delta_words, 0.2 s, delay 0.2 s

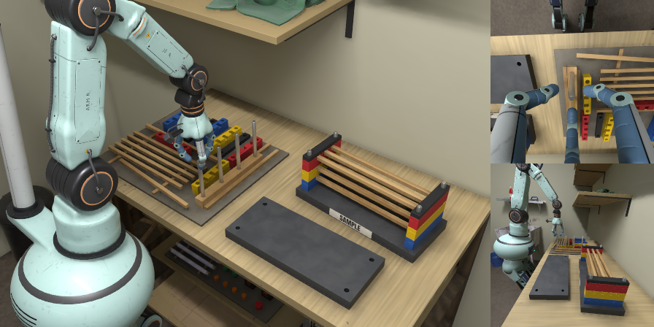R -163 856 1131, 0 100 0, -31 0 95, 43, tips 0 -32 147, 24 14 147, -24 14 147. Base. Camera 1033, -2 61 79, 100 4 0

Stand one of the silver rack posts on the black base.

R down 46 near 1 close 7t500500500i499499499m501499499 B500500500
